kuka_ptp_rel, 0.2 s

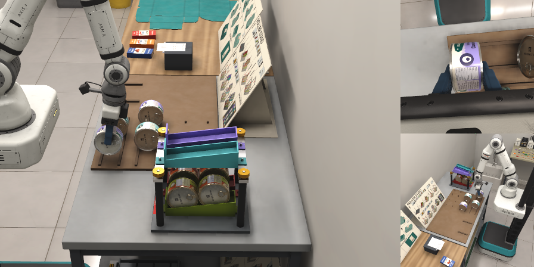R joints -5 27 141 2 22 4, 348 27 97, -17 0 -99, 0 100 -1, 43. Torso joints 610. Base. Camera 616 -1439 1044, 0 84 -54, 100 0 1

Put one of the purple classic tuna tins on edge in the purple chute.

PTP_REL {A1 0.23, A2 -7.63, A3 -0.67, A4 -0.43, A5 8.30, A6 0.23}
GRIP(36.7)
